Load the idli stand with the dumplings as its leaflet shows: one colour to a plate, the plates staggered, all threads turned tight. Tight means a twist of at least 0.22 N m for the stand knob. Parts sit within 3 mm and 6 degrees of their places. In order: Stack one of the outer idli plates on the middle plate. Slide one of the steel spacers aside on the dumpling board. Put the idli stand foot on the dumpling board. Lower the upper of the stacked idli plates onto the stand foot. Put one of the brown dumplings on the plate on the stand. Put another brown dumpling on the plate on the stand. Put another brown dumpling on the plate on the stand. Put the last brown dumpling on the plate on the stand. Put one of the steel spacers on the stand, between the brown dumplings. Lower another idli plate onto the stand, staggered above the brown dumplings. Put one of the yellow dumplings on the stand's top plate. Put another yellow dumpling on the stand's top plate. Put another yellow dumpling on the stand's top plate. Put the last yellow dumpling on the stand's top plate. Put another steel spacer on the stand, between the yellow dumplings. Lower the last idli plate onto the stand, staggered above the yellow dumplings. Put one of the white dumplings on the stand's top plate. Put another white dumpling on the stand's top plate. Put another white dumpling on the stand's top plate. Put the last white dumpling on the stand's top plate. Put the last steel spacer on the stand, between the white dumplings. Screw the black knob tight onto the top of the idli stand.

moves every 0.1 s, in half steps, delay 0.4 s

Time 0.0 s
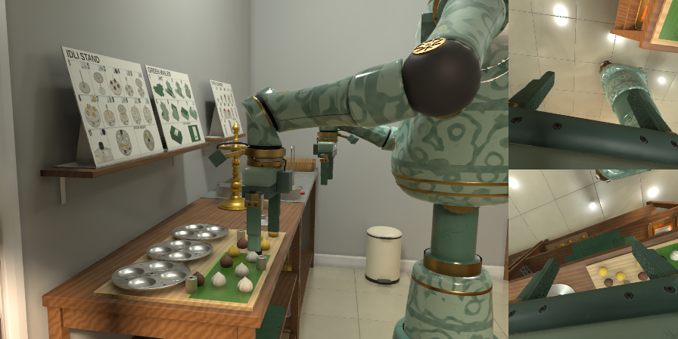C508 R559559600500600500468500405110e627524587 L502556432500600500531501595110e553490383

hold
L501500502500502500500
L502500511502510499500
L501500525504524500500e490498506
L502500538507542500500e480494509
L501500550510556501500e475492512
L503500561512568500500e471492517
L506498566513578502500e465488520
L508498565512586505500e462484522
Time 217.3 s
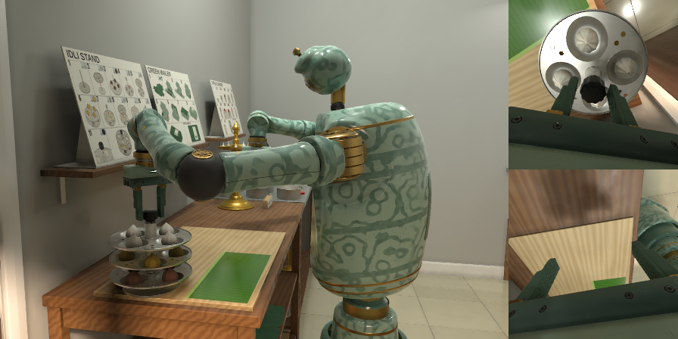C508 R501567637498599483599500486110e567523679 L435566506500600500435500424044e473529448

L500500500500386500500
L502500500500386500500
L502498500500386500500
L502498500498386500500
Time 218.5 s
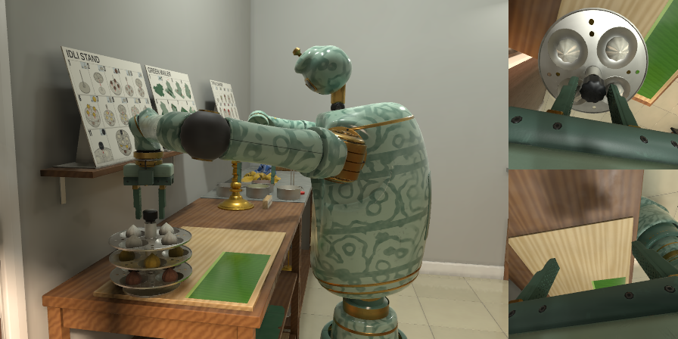C508 R501567637498599483599500486110e567523679 L435566506500600500598500522044e475510446

L502498500500386502500
L502500500500388502500
L502498500500388500500
L500498500500386500500
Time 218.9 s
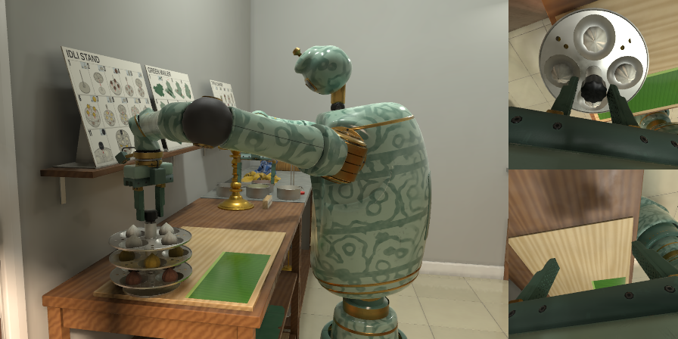C508 R501567637498599483599500486110e567523679 L435566506500600500549500587044e476504447

L500498500500386500500
L502500500500386500500e506482504
L502498500500386500500
L500498498500386500500
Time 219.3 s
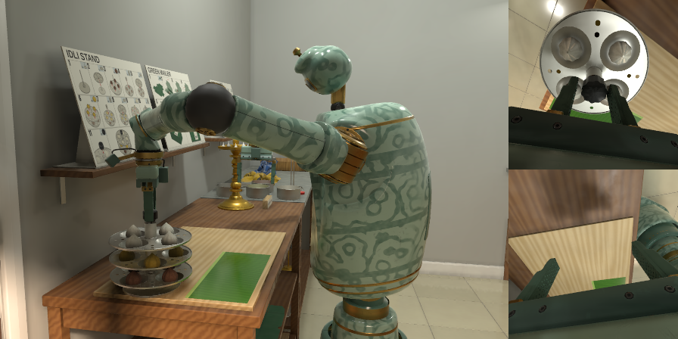C508 R501567637498599483599500486110e567523679 L435566506500600500468500595044e478498449

L500498500500394502500
L502498500500434502500
L502498500500476500500
hold
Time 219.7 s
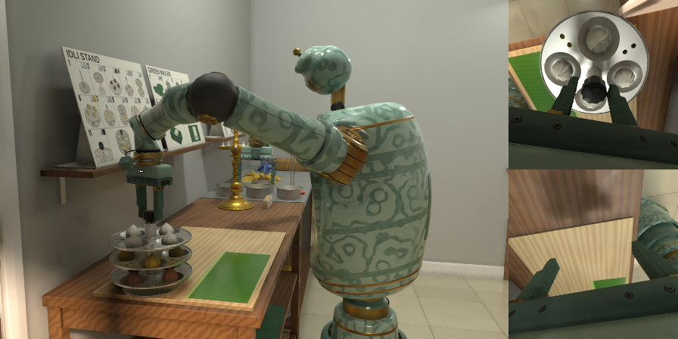C508 R501567637498599483599500486110e567523679 L435566506501600500408501540044e479493452

L500500498500500500460
L500500500500500500460
L502500500500500500461
L502500500
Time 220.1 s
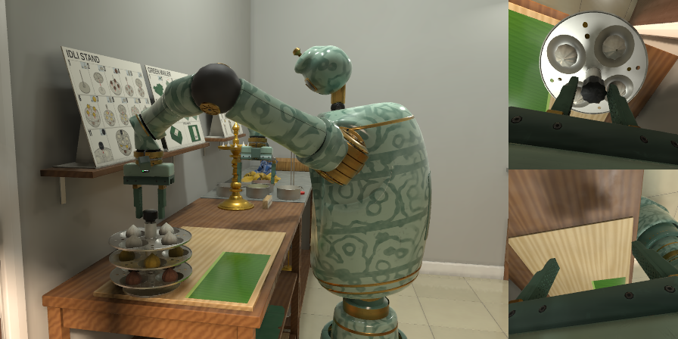C508 R501567637498599483599500486110e567523679 L435565506500600500401500511044e479490453

hold
L502504500
L502508500500508500500
L502510500500548500500
L502510500500590500500
L502510500500610500500
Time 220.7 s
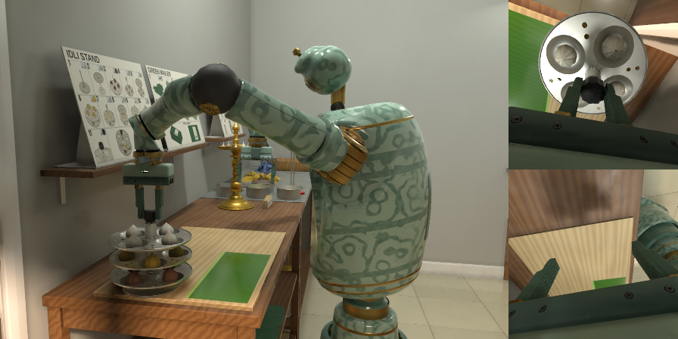C508 R501567637498599483599500486110e567523679 L435565506500600500401500511033e479491453

L502510500500614500500
L504510500500616498500
L504510500500616498500
L504510500500616498500
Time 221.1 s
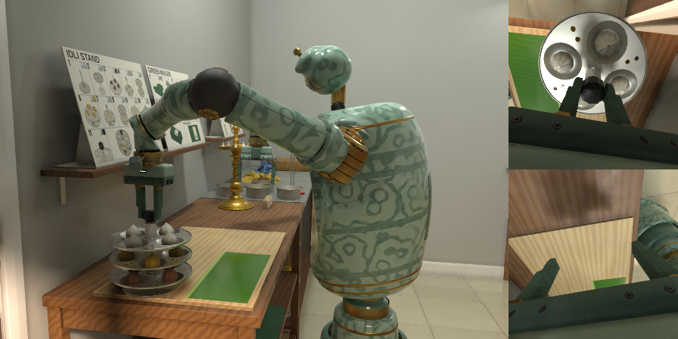C508 R502567637498599483599500486110e567523679 L435566506500600500414500551033e478495450

L504510500500616498500
L504508498500616498500
L506508498500616498500
L504508498500616498500
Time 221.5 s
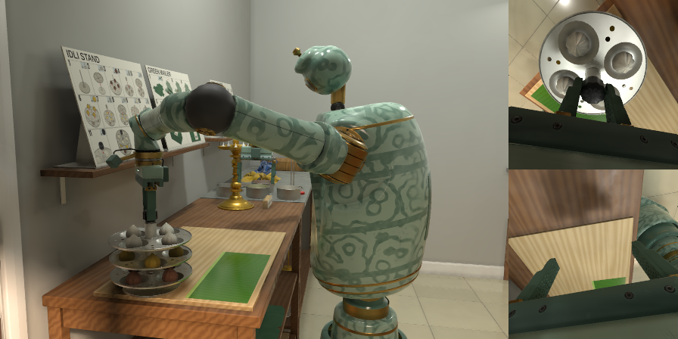C508 R502567638498599483599500486110e567523679 L434566506499600500480500598033e477502448

L504508498500616498500
L504508496498616498500e496524498
L504508496498616498500
L504508496500616498500
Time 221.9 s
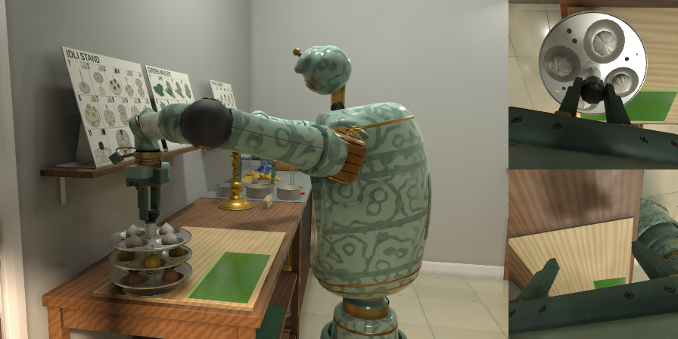C508 R501567638498599483599500486110e567523679 L435566506499600501559500581033e476509447

L502508496500614500500
L502508496498616500500
L502508496498616500500
L500508496500616500500
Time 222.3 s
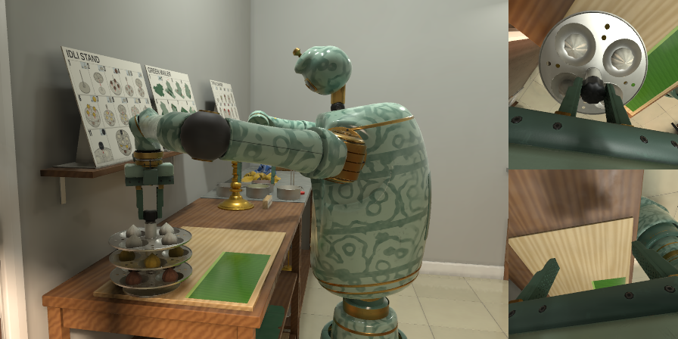C508 R502567638498599483599500486110e567523679 L435566506500600501599500510033e475514446

L500508496500616500500
L500508496498614500500
L500508498500614500500
L498508498500616500500
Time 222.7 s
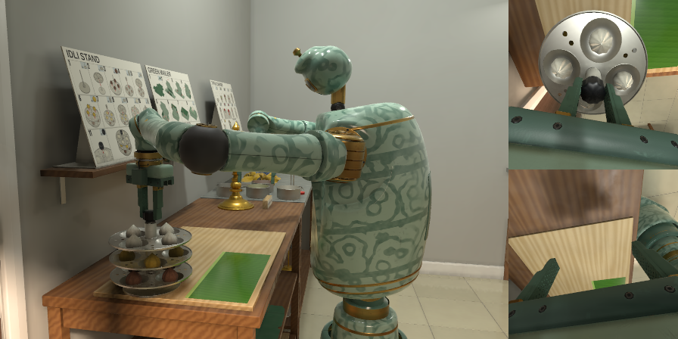C508 R502567638497599483599500486110e567523679 L435566506500600501581500441033e474519446

L498508498500616500500
L498508498500616500500
L498508500500616500500
L498508500500616500500
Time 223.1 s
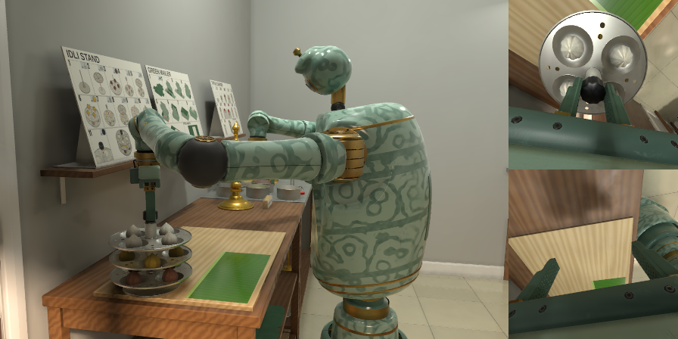C508 R502567638497599483599500486110e567523679 L435566506500600500512500401033e474525447

L500508502502616500500
L500508502502616500500e500526506
L500508502502616500500
L500508502502616500500
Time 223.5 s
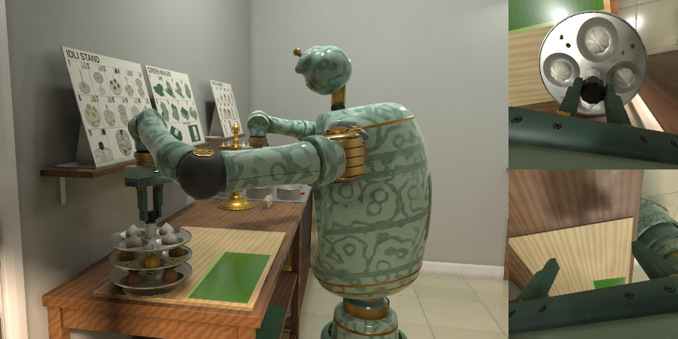C508 R502567637497599483599500486110e567523679 L435566506500600500427500432033e473532449

L502508502502608500500e501542516
L502508502502570500500e501534514
hold
hold
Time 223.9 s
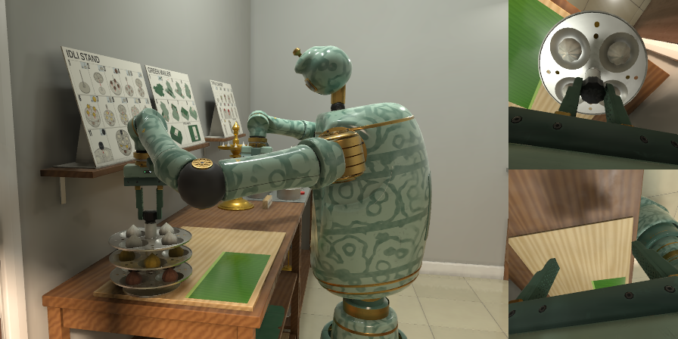C508 R502567637497599483599500486110e567523679 L435566506500600500400500509033e473537450

hold
L502504502500502500512
L502502502
L502500502
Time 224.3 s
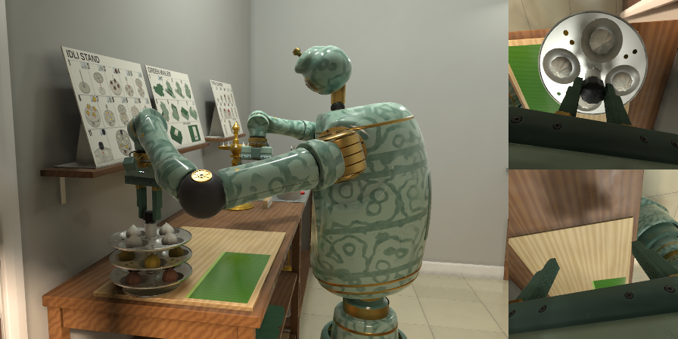C508 R502567637497599483599500486110e567523679 L435566506500600500412500548033e473540452

L502496500502492500500
L502496500502454500500
L500498500500412500500
L500500500500390500500
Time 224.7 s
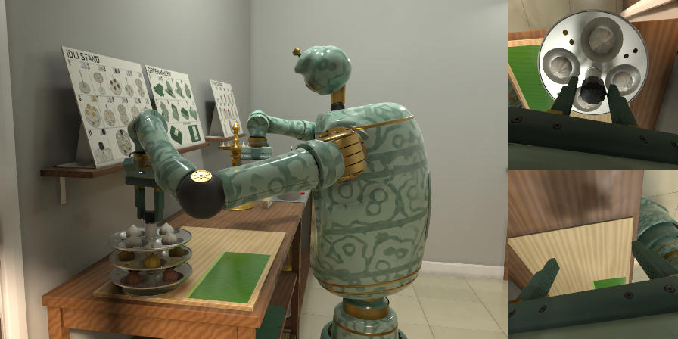C508 R501567638498599483599500486110e567523679 L435566506500600500412500548045e473540452

L502500498500386500500
L502498500500386500500
L500498500500388500500e501474492
L500498500500388500500
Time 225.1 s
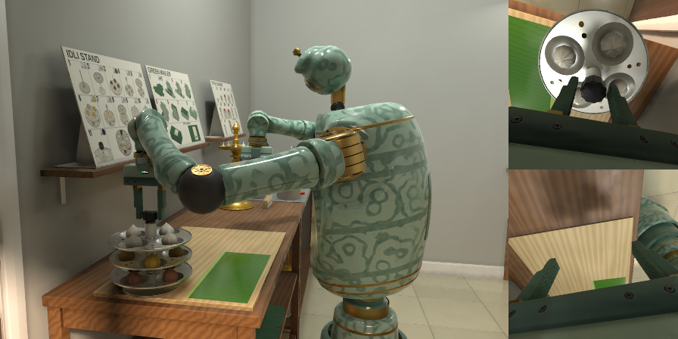C508 R501567638498599483599500486110e567523679 L435566506500600500400500497045e473536450

L502500500500386500500
L502498498500386500500
L502498498500386500500
L500498500500386500500
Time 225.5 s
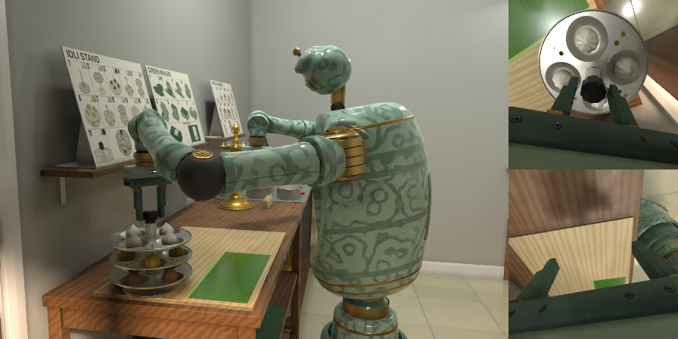C508 R501567638498599483599500486110e567523679 L435566506500600500435500424045e473529448

L500498500500386500500
L500498500500388500500
L502498500500388500500
L502500500500386500500
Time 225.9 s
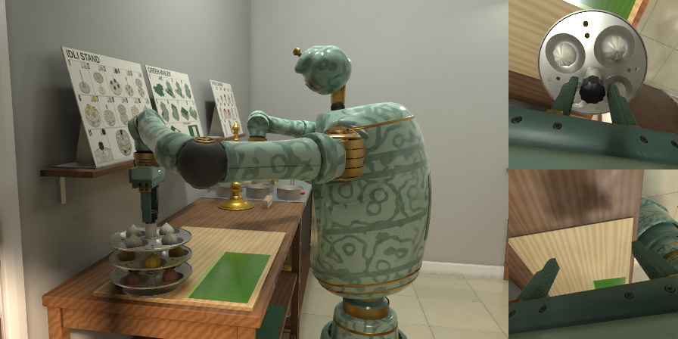C508 R501567637498599483599500486110e567523679 L435566506500600500513500401045e474523446

L500500500500386500500
L500498500500386500500
L500498500500386500500
L502498500500386500500
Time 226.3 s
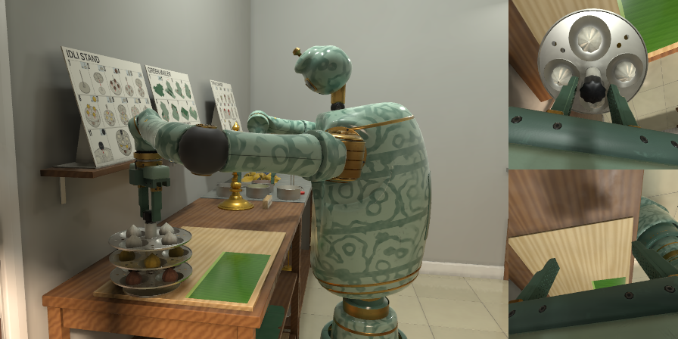C508 R501567637498599483599500486110e567523679 L435566506500600500582500443045e475517446

L502498500500388500500
L502498500500386500500
L500498498500386500500
L500500498500386500500
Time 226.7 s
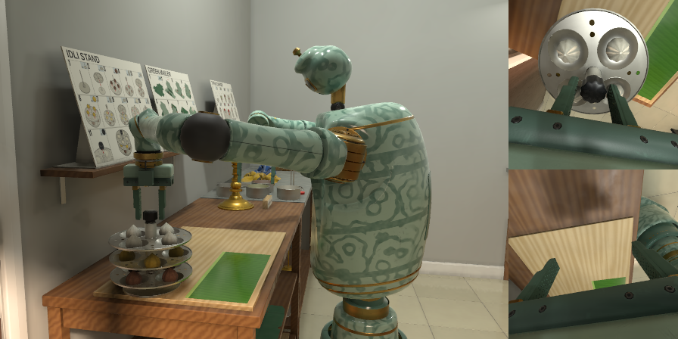C508 R501567637498599483599500486110e567523679 L435566506500600500597500522045e475511446

L502500500500386500500
L502498500500386500500
L502498500500388500500
L500498500500388500500
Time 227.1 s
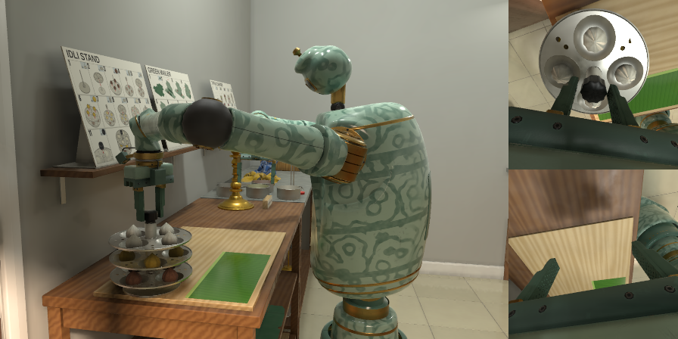C508 R501567637498599483599500486110e567523679 L435566506500600500549500587045e476505447

L500498500500386500500
L500498498500386500500e505480508
L502498498500386502500
L502500500500386502500
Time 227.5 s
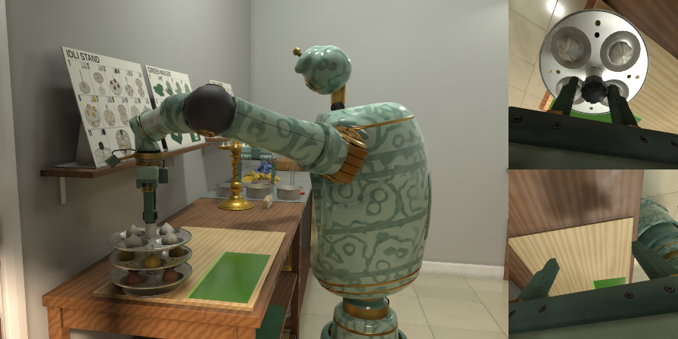C508 R502567637498599483599500486110e567523679 L435566506500600500469500595045e477499449

L502498500500394500500
L500498500500434500500
L500498500500476500500
hold
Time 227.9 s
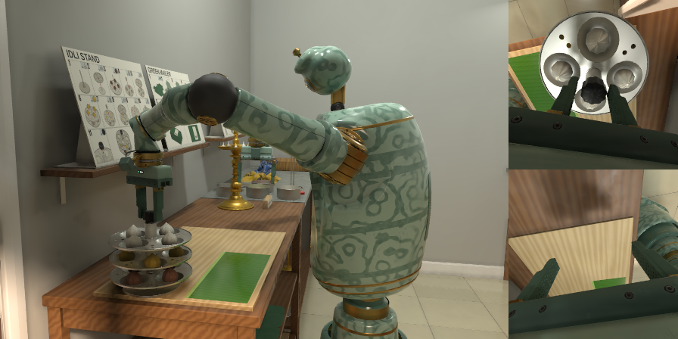C508 R501567637498599483599500486110e567523679 L435566506500600500408500540045e479493451

L502500498500500500460
L502500500500500500460
L502500500500500500467
hold
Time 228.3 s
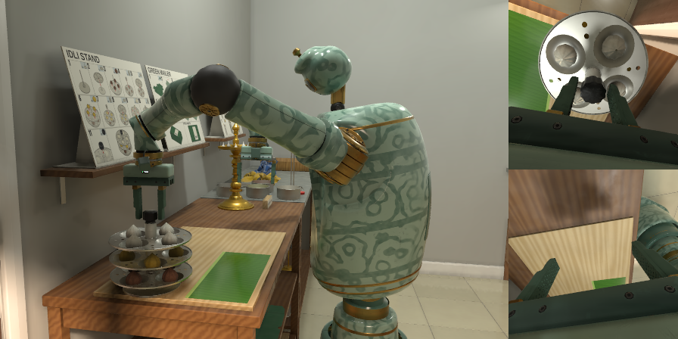C508 R501567637498599483599500486110e567523679 L435566506500600500401500511045e479491453

hold
L502504500
L502508500500508500500
L502510500500546500500
L502510500500588500500
L502510500500610500500
L502510500500616498500
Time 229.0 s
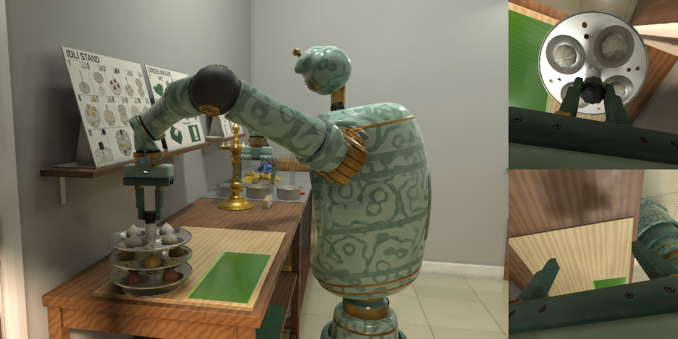C508 R502567637497599483599500486110e567523679 L435566506500600500401500512032e479491453

L504510500500616498500
L504508500500616498500
L504508500500616498500
L504508500500616498500
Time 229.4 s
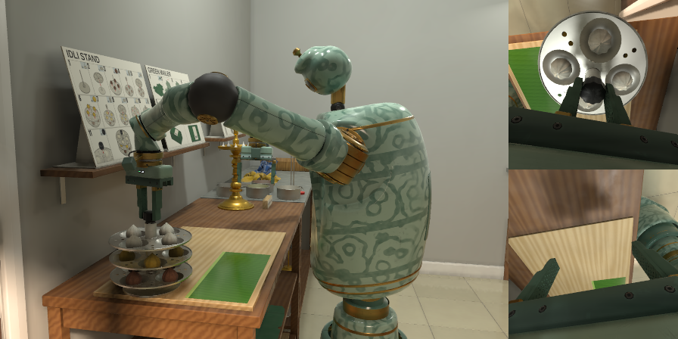C508 R502567638498599483599500486110e567523679 L435566506499600500426500567032e478498450

L504508498500616498500
L504508498500616498500
L504508498500616498500
L504508498498616498500
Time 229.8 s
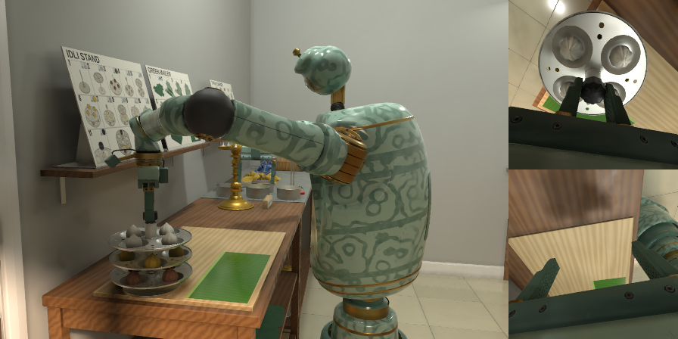C508 R501567638498599483599500486110e567524679 L435566506499600500501500600032e476505447

L504508498498614498500
L504508496498614498500
L502508496498616498500
L502508496498616500500e498526498
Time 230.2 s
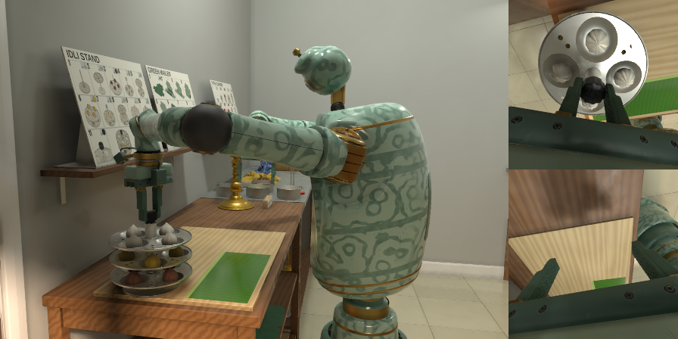C508 R502567638497599483599500486110e567523679 L435566506499600501575500566032e475511446

L502508496500616500500
L502508496500616500500
L500508496500616500500
L500508496500616500500
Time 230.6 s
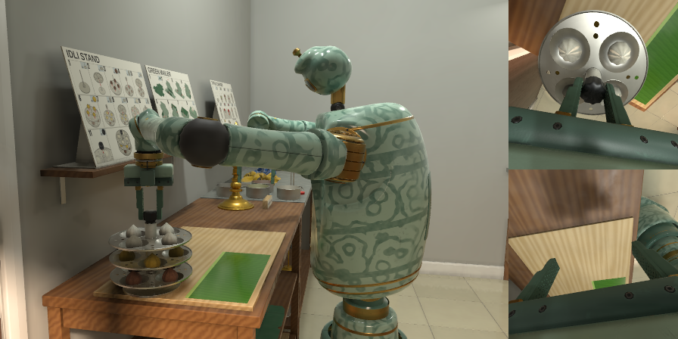C508 R502567638497599483599500486110e567523679 L435566506500600501599500490032e475517446

L500508498500614500500
L500508498500614500500
L500508498500616500500
L498508498500616500500
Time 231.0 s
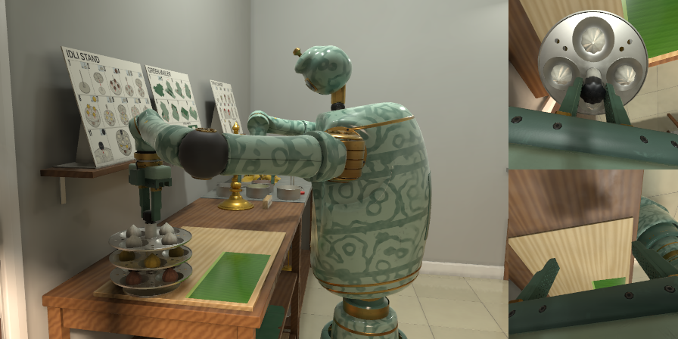C508 R502567638497599483599500486110e567523679 L435566506500600501559500419032e474522446

L498508500500616500500
L498508500500614500500
L500508500500616500500
L500508500500616500500
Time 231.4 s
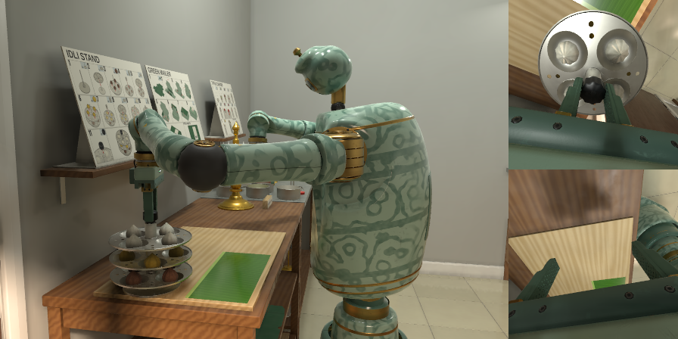C508 R502567637497599483599500486110e567523679 L435566506500600500480500402032e473528447

L500508502502616500500e500526506
L500506502502616500500e501526508
L500506502502616500500
L500506502502608500500
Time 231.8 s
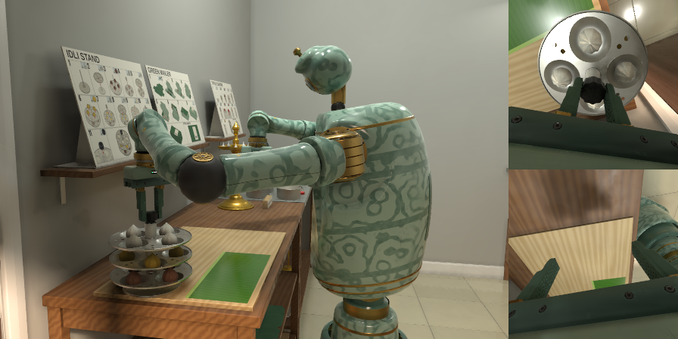C508 R502567637497599483599500486110e567523679 L435566506500600500414500449032e473534449

L502506502502568500500
L502506502502526500500
hold
hold
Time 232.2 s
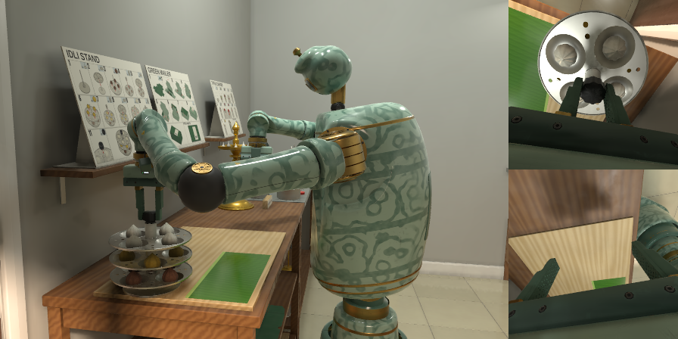C508 R502567637497599483599500486110e567523679 L435566506500600500404500529032e473539451

L502504502500502500513
L502502502
hold
L502498502502492500500
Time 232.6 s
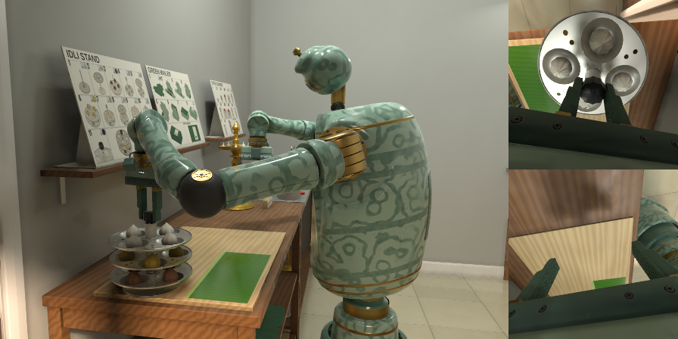C508 R502567637497599483599500486110e567523679 L435566506500600500412500548032e473540452

L502496500502454500500e500494496
L500496498500414500500
L500498500500394500500
L500498500500390500500
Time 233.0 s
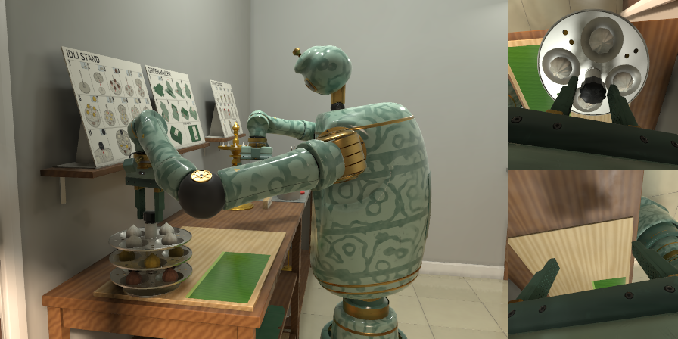C508 R501567638498599483599500486110e567523679 L435567506500600500412500548045e473540452

L502500500500390500500
L502500498500390500500
L502498498500388500500
L500498500500388500500
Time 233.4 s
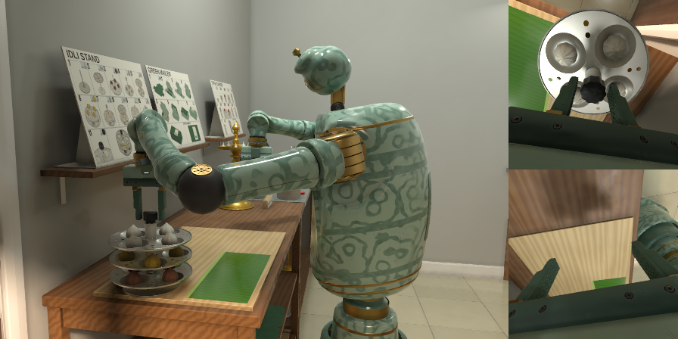C508 R501567638498599483599500486110e567523679 L435566506500600500400500498045e473536450

L500498500500390500500
L500498500500390500500
L502498500500390500500
L502498500500390500500
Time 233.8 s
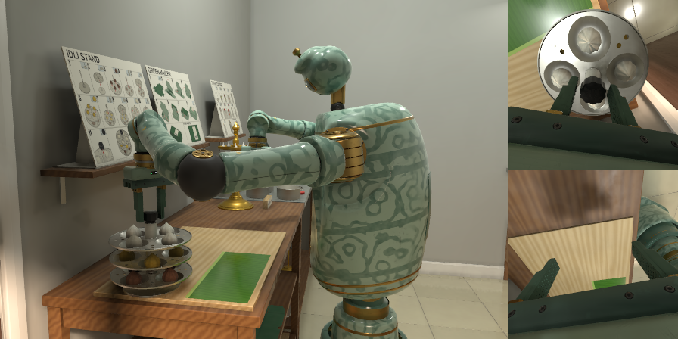C508 R501567637498599483599500486110e567523679 L435566506500600500441500420045e473528447

L500498500500390500500
L500500500500390500500
L502500498500390500500
L502498498500390500500
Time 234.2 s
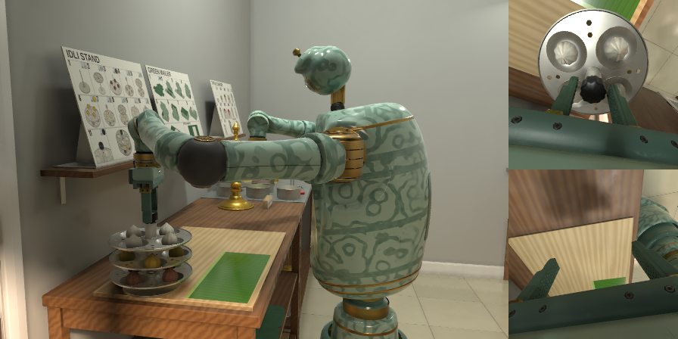C508 R501567637498599483599500486110e567523679 L435566506500600500517500401045e474521446

L502498500500390500500
L500498500500388500500
L500498500500388500500
L500498500500390500500
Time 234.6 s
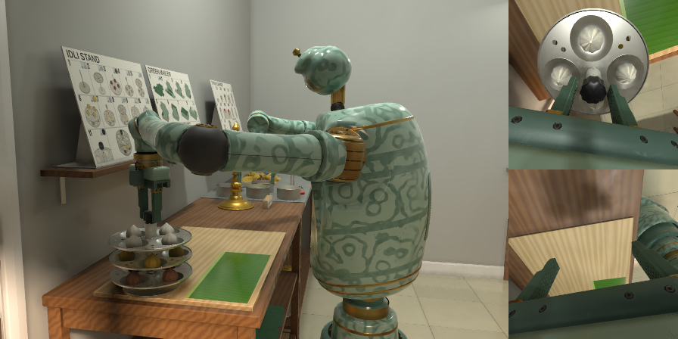C508 R501567637498599483599500486110e567523679 L435567506500600501583500444045e475516446

L502500500500390500500
L502500500500390500500
L502498500500390500500
L500498500500390500500
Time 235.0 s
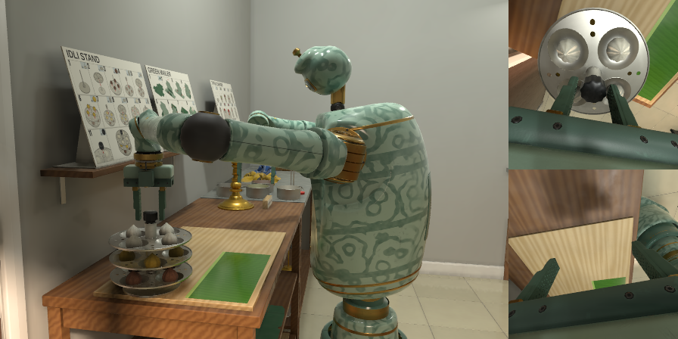C508 R501567637498599483599500486110e567523679 L435566506500600500597500523045e476510446

L500498498500390500500
L502498498500390500500
L502498500500388500500
L502500500500388500500
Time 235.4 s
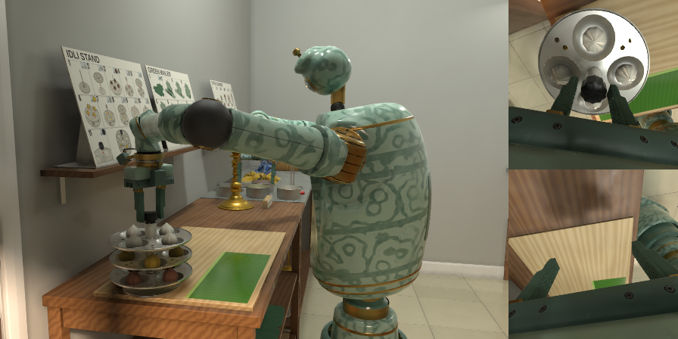C508 R501567637498599483599500486110e567523679 L435566506500600500551500586045e476504447

L500500500500390500500
L500498500500390502500e504488502
L500498500500390502500
L502500498500390500500
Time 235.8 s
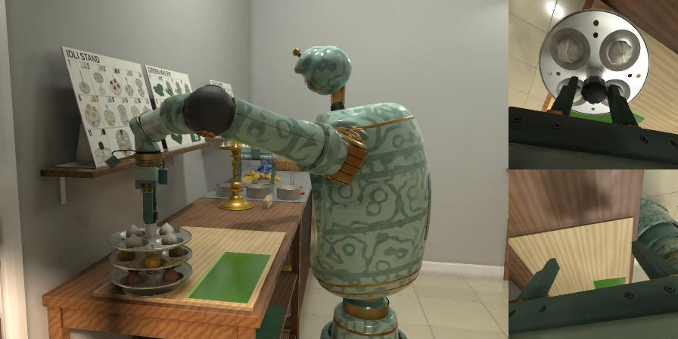C508 R502567637498599483599500486110e567523679 L435566506500600500472500596045e477498449

L502498500500390500500
L502498500500396500500e514448529
L500498500500434502500
L500496498500476502500e509476511
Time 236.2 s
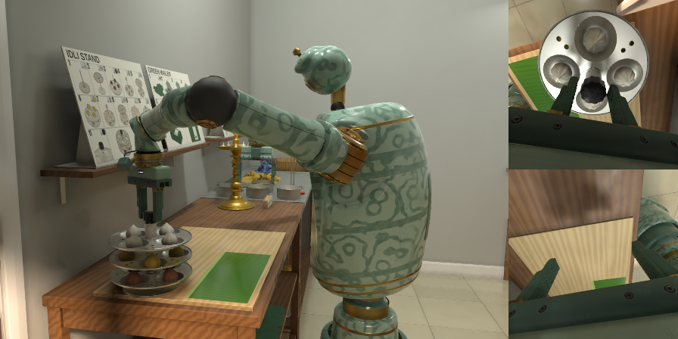C508 R501567637498599483599500486110e567523679 L435566506500600500417500555045e478496450

hold
L502500500500500500460
L500500502500500500460
L500500500500500500460
